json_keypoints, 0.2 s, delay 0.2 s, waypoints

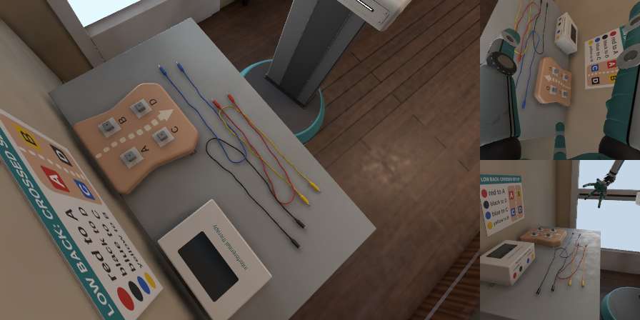R 415 -256 328, 59 67 -44, 78 -62 11, 158, tips 0 -90 147, 111 -36 131, 53 73 147, -53 73 147, -111 -36 131. Base. Camera 854 211 804, -29 -10 -95, -64 76 11
{"arm": {"points": [343.3, -336.8, 381.2, 345.3, -201.1, 318.7, 484.0, -311.2, 337.8], "thumb": [0.0, -90.1, 146.6], "index": [111.2, -36.2, 130.6], "middle": [52.8, 72.7, 146.7], "ring": [-52.8, 72.7, 146.7], "little": [-111.2, -36.2, 130.6]}, "base": [0.0, 0.0, 0.000]}

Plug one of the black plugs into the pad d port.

{"arm": {"points": [342.3, -339.8, 380.9, 344.3, -204.1, 318.3, 483.0, -314.1, 337.6], "thumb": [0.0, -89.8, 146.7], "index": [111.7, -36.1, 129.6], "little": [-111.7, -36.1, 129.6]}, "base": [2.7, 12.7, 0.000]}
